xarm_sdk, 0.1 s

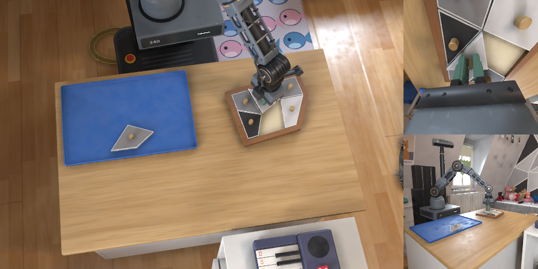R 481 247 47, -1 -1 -100, 91 42 -1, 13. Camera 1092 -87 1420, -36 8 -93, 20 98 1
arm.set_servo_cartesian([480.7, 246.7, 46.8, -179.5, 0.1, 114.8])
arm.set_gripper_position(115)

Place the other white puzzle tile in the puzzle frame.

arm.set_servo_cartesian([481.1, 247.0, 42.8, -179.5, 0.1, 114.8])
arm.set_gripper_position(0)
